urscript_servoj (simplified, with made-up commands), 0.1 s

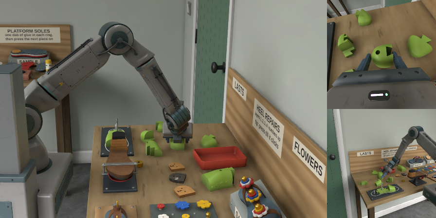R joints 68 47 -4 102 82 46 43, 393 -497 33, 73 -3 -69, -4 -100 1, 62. Torso joints 485. Base. Camera -1253 -422 709, 95 -1 -32, 0 -100 2
servoj([1.1801, 0.8233, -0.0718, 1.7743, 1.4281, 0.7967, 0.7537])
rq_move(110)
set_torso([0.485])
set_base([0.000, 0.000, 0.0000])

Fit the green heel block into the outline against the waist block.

rq_move(160)
set_base([0.000, 0.000, 0.0001])
